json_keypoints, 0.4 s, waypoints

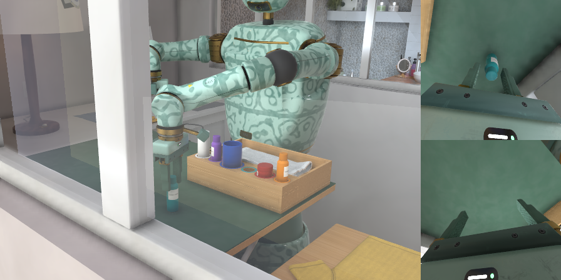R 404 -209 150, 0 0 -100, -82 57 0, 110. L 608 196 79, -1 0 -100, 90 44 -1, 47. Base. Camera 1199 1058 517, -61 -73 -30, -77 64 1
{"right": {"points": [404.2, -208.9, 270.1, 457.4, -245.3, 149.9, 350.4, -171.9, 150.3]}, "left": {"points": [609.5, 196.9, 198.9, 638.0, 211.2, 78.5, 577.7, 181.4, 79.4]}, "base": [0.0, 0.0, 0.000]}

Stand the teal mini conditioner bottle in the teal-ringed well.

{"right": {"points": [404.3, -208.8, 270.1, 457.5, -245.3, 149.9, 350.5, -171.8, 150.4]}, "left": {"points": [609.2, 196.2, 175.2, 637.8, 210.5, 54.8, 577.6, 180.7, 55.6]}, "base": [0.1, 0.0, 0.000]}
